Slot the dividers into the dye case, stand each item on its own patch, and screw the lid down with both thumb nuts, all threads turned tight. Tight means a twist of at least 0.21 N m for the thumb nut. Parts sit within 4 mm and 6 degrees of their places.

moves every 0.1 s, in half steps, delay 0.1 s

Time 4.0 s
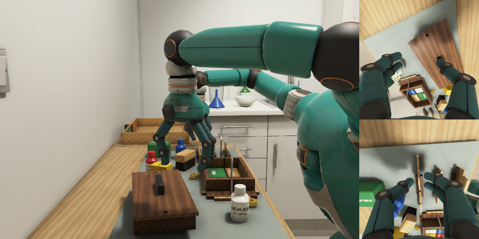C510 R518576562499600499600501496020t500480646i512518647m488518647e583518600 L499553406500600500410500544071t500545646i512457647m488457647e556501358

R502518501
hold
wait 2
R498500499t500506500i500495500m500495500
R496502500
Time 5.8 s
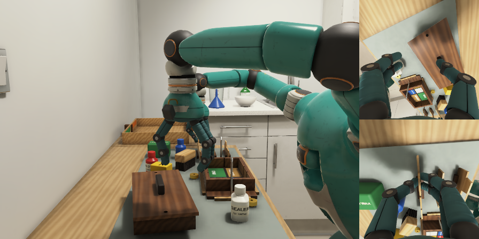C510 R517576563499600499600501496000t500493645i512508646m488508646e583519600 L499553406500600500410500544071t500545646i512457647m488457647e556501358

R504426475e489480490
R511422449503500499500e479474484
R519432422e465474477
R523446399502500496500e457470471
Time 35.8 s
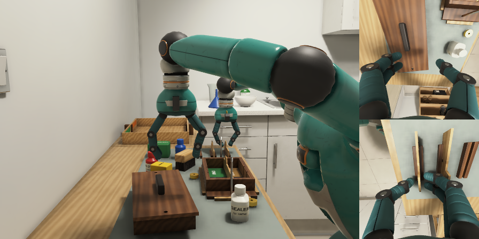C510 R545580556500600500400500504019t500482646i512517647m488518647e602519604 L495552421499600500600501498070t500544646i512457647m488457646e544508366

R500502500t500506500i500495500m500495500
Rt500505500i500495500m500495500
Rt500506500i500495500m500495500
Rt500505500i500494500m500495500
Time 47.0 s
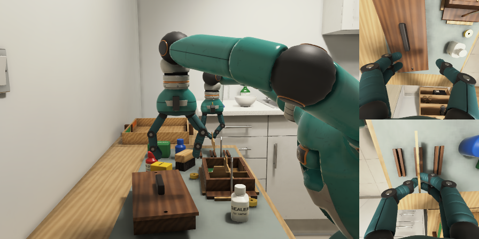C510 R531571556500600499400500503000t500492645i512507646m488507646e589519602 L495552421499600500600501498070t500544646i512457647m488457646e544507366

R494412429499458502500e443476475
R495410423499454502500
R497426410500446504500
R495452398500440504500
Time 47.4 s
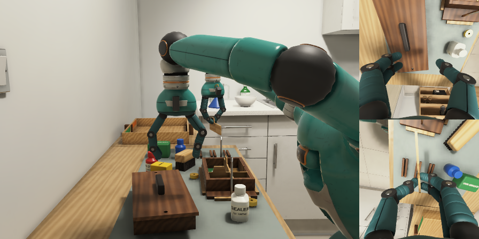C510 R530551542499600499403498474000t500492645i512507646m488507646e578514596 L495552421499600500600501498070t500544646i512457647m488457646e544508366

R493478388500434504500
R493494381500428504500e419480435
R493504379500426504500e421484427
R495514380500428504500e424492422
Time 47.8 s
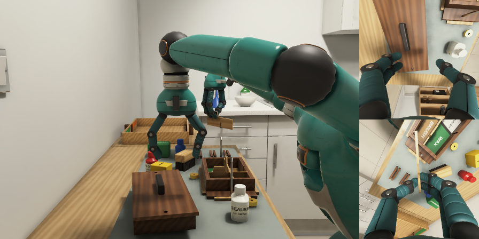C510 R529545518496600499427496432000t500492645i512507646m488507646e561509584 L495552421499600500600501498070t500544646i512457647m488457646e544507366

R495532384500430504500e428504422
R497546390501434507500
R496560401501440507500
R496564417500450504500
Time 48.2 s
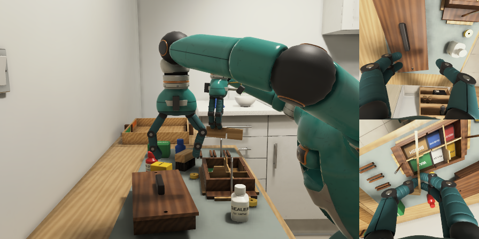C510 R528549496493600497466495406000t500492645i512507646m488507646e545509567 L495552421499600500600501498070t500544646i512457647m488457646e544507366

R497560449501468503500
R500552478499486502500
R501530494
R500510500
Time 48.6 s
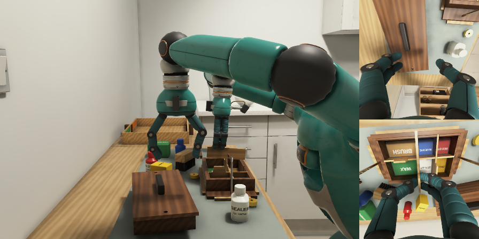C510 R528563481491600496497496400000t500492645i512507646m488507646e537516557 L495552421499600500600501498070t500544646i512457647m488457646e544507366

R500500500500500500500
hold
R500500500
R501508503499500502500
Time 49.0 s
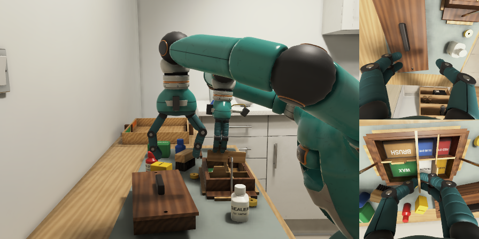C510 R528565481491600496497496400000t500492645i512507646m488507646e537517557 L495552421499600500600501498070t500544646i512457647m488457646e544507366

R503514504501500503500
R502514501501500503500
R501510498
R500510500
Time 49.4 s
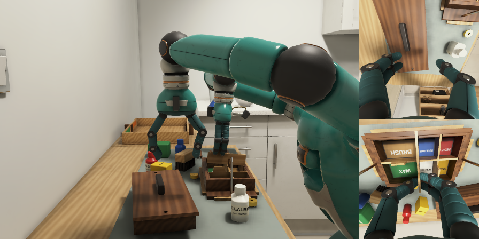C510 R528567481490599496497496400000t500492645i512507646m488507646e537518558 L495552421499600500600501498070t500544646i512457647m488457646e544507366

R500510500
R500508500
hold
hold
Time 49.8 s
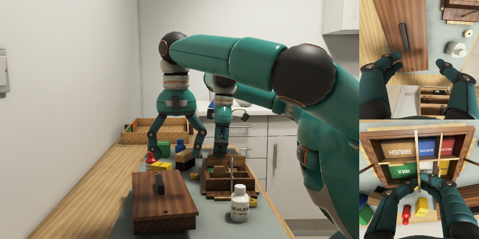C510 R528568481489599496497496400000t500492645i512507646m488508646e536518558 L495552421499600500600501498070t500544646i512457647m488457646e544507366

hold
R503494499e503490499
R503486499501500498500
R500480500499500497500
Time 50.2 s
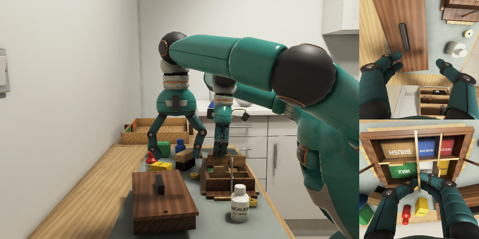C510 R528568481490599496497496400000t500492645i512507646m488508646e536518558 L495552421499600500600501498070t500544646i512457647m488457646e544507366

R498480499
R497486501
R500494500
hold
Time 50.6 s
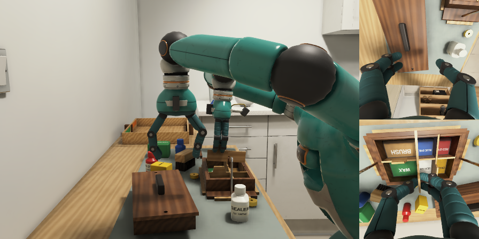C510 R528564481491599496497495400000t500492645i512507646m488508646e537516558 L495552421499600500600501498070t500544646i512457647m488457646e544507366

hold
R501512498
R503522499
R503520499
R500512500
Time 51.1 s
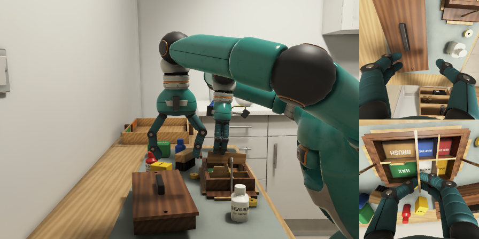C510 R528567481491600496497495400000t500492645i512507646m488508646e537517558 L495552421499600500600501498070t500544646i512457647m488457646e544507366

R500510500
R500512500
hold
hold
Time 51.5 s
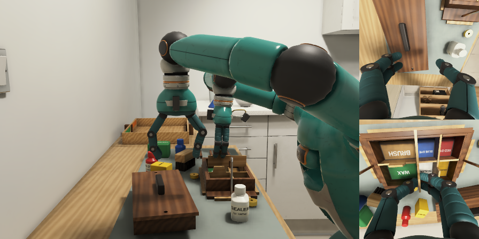C510 R528569481491599496497495400000t500492645i512507646m488508646e536519558 L495552421499600500600501498070t500544646i512457647m488457646e544507366

hold
R500496500
R500490500
R498488499
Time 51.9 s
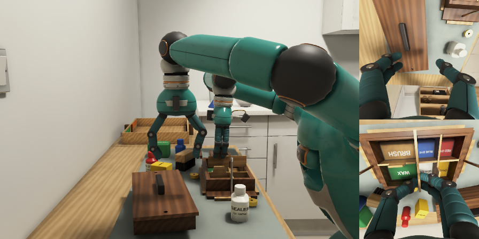C510 R528569481491600496497495400000t500492645i512507646m488508646e536519558 L495552421499600500600501498070t500544646i512457647m488457646e544507366

R496492500
Rm500484492
R498498499
hold
hold
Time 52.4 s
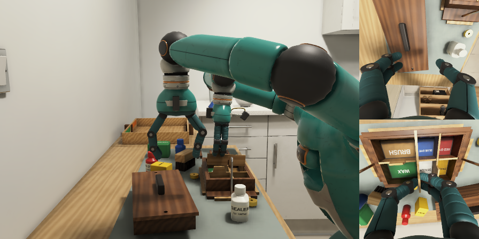C510 R527568481491600496497495400000t500492645i512507646m488508646e536518557 L495552421499600500600501498070t500544646i512457647m488457646e544507366

R502498501500502504500
R504498502501504507500
R504498502
hold
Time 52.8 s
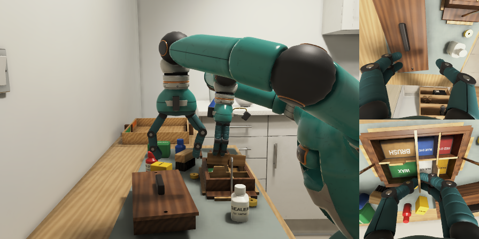C510 R528567481488599496496495400000t500492645i512507646m488508646e537517557 L495552421499600500600501498070t500544646i512457647m488457646e544507366

hold
R500502500
R498504499
R498508499
R500510500
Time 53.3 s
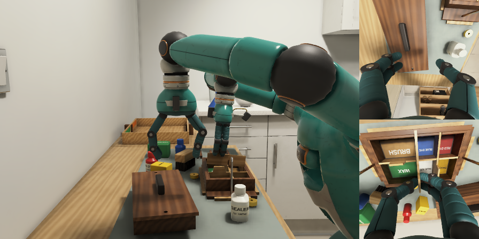C510 R528568481488599496496496400000t500492645i512507646m488508646e537517557 L495552421499600500600501498070t500544646i512457647m488457646e544507366

R502508501
hold
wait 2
R500502500
R499506502
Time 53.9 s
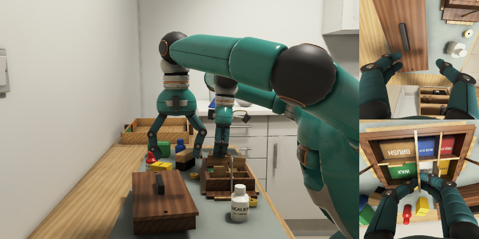C510 R528569481488599496496496400000t500492645i512507646m488508646e536518558 L495552421499600500600501498070t500544646i512457647m488457646e544507366

R499510502498500499500
R499512502497500496500
R500510500
R500504500
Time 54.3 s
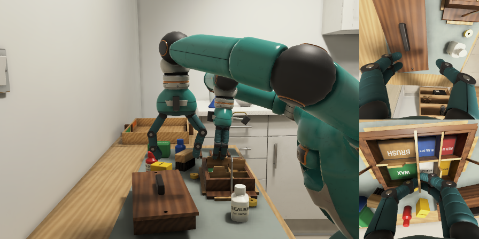C510 R528570481488599495496495400000t500492645i512507646m488508646e536519558 L495552421499600500600501498070t500544646i512457647m488457646e544507366

hold
hold
R498506499501500494500
R496516500501500489500
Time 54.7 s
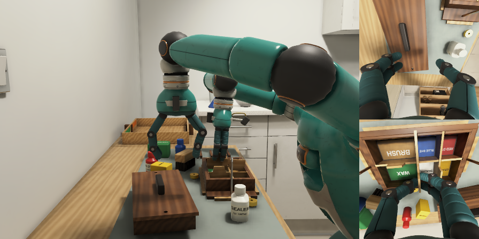C510 R527571481489599495496494400000t500492645i512507646m488508646e536520559 L495552421499600500600501498070t500544646i512457647m488457646e544507366

R498526499500500491500
R500530500e498508499
R502526501e499504497
R500518500
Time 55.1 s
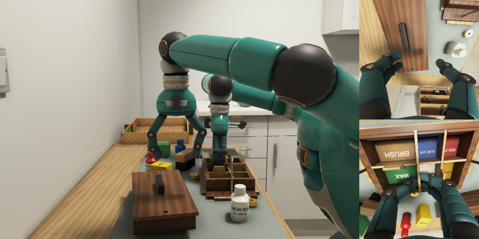C510 R527576481495600495495495400000t500492645i512507646m488508646e535522558 L495552421499600500600501498070t500544646i512457647m488457646e544507366

R500512500i500486494m500483492
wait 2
R502502501t500510495i500493497m500491496
Rt500499500i500499500m500499500
R500500500t500498500i500501500m500501500
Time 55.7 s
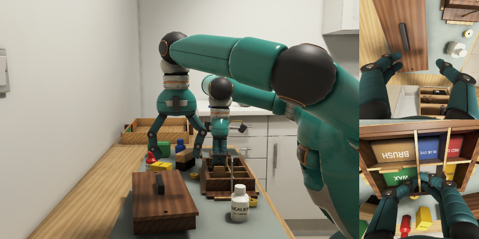C510 R527578481495600495495495400000t500492645i512508646m488508646e535523558 L495552421499600500600501498070t500544646i512457647m488457646e544507366

Rt500498500i500503500m500503500
R500498500t500497500i500504500m500504500
R500492500t500492500i500508500m500508500
R500472500t500484500i500516500m500516500
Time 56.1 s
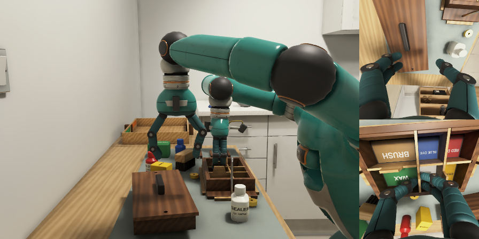C510 R527578481495600495495495400006t500488645i512511646m488511647e535523558 L495552421499600500600501498070t500544646i512457647m488457646e544507366

R498450504t500478500i500522500m500522500
R493430510t500474500i500527500m500526500
R482422522503500499500 L498500504
R456446554503502499500t500489500 L495506522500504500500
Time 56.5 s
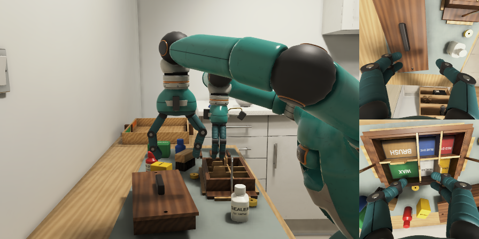C510 R526568482495600495495495400049t500466645i512532647m488532647e537519559 L495552421499600500600501498070t500544646i512457647m488457646e544507366

R431476588m500505500 L489512546500510500500
R419492607501504498500e534508561 L483518579500516500500
R416494607 L479522604500520500500
R417492606503502499500 L475524616500524500500e454502600
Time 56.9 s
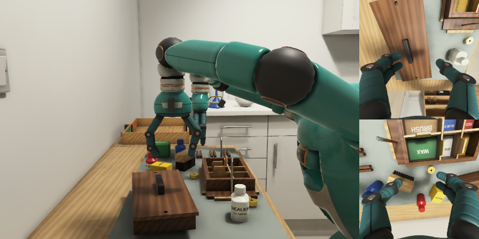C510 R512560501496600496493496400070t500456645i512543646m488543647e542518568 L492555433499600500599501489070t500544646i512457647m488457646e539508373

R418492604503502499500 L475526620500524500500
R420494605503504499500 L474526622500524500500
R420498605503504499500 L474528622500524500500
R418506604 L475526620502524501500
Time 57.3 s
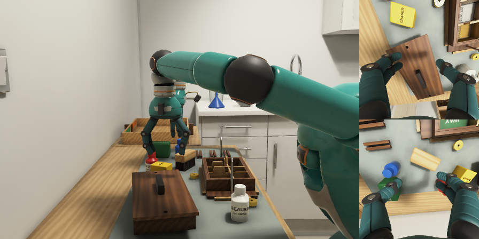C510 R494558523497600497491497400071t500456645i512543646m488543647e547520575 L487560459500600499596500472070t500544646i512457647m488457646e530510396

R418512604504502500500e494508495 L478528610502522501500
R422518601504502500500e485506485 L482530581502518501500
R427524592503502499500e481506476 L488530548501510503500
R447534567e482514482 L494520520501504503500
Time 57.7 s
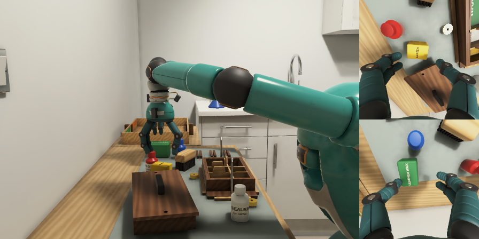C510 R479560543498600499490498401071t500456645i512543646m488543647e545522574 L483566478500600500591499459070t500544646i512457647m488457646e528516420

R467536537504502502500
R486524513
R496510503 L500498500500500500500
L500500500
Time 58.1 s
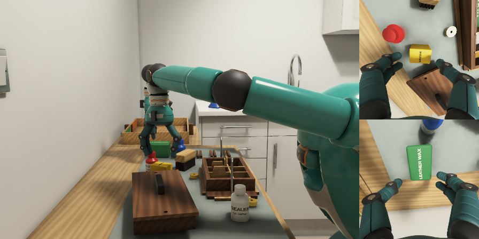C510 R471567553499600500488500401071t500456645i512543646m488543647e542525571 L482568481499600500590501457070t500544646i512457647m488457646e528517422

hold
L501504498t500497500i500504500m500503500
L502524496t500494500m500504500
L502546492499498497500t500497500i500503500m500503500
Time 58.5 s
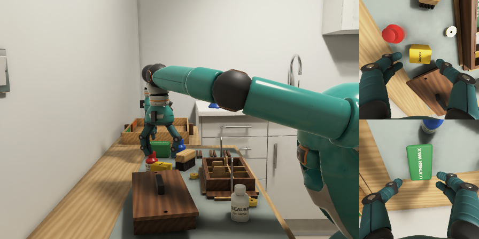C510 R471567553498600500488500401071t500456645i512543646m488543647e542525572 L482569481499600500590501457067t500543646i512458647m488458646e528517423

L501552494t500494500i500505500m500505500
L499544497500500500500t500501500i500501500m500501500
L500526500t500501500
hold
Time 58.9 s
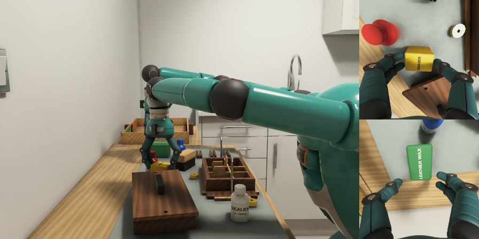C510 R471567553498600500488500401071t500456645i512543646m488543647e542525572 L482579480500600499590499457060t500539646i512462647m488462647e526522420

Li500499500m500499500
hold
Lt500496500i500504500m500504500
Lt500495500i500505500m500505500
L502502501t500495500i500505500m500505500
Lt500495500i500505500m500505500
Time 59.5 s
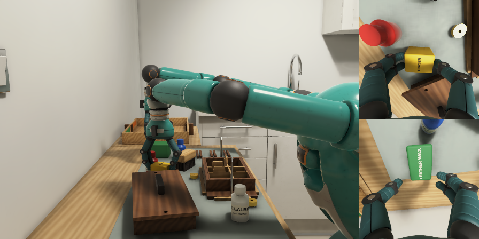C510 R471567553498600500488500401071t500456645i512543646m488543647e542525572 L482579480500600499590500457055t500537646i512464647m488464647e526523420

Lt500497500i500502500m500502500
Lt500491498i500506499m500506499
L500498500t500484496i500511498m500511498
L500480500t500482496i500513498m500513498
L503454499i500514497m500514497
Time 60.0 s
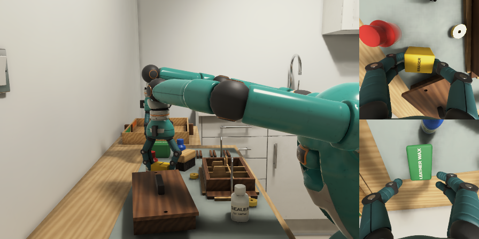C510 R471567553498600500488500401071t500456645i512543646m488543647e542525572 L482579480500600499590500457052t500535645i512466647m488465646e526523420

L517426493500496500500
L536414483500488500500e513444471
L566432469500480500500t500483496e516440436
L592462458500474500500e513454414
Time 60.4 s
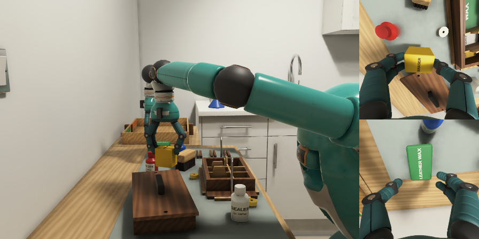C510 R471567553498600500488500401071t500456645i512543646m488543647e542525572 L488564478500600500593500463051t500534645i512466646m488466646e528515418

L607484452498470499500
L609494451498468499500
L607496452500468500500
L600496455500470500500e525474436
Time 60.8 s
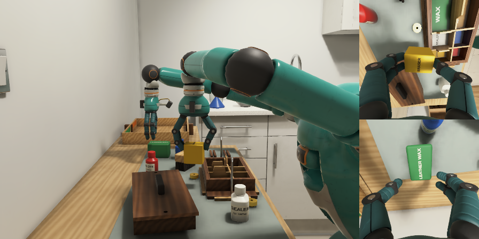C510 R471567553498600500488500401071t500456645i512543646m488543647e542525572 L510561468499600499599501484051t500534645i512466646m488466646e531506399

L579502467501476498500e521480455
L551506480499484497500
L523506490499492497500
hold
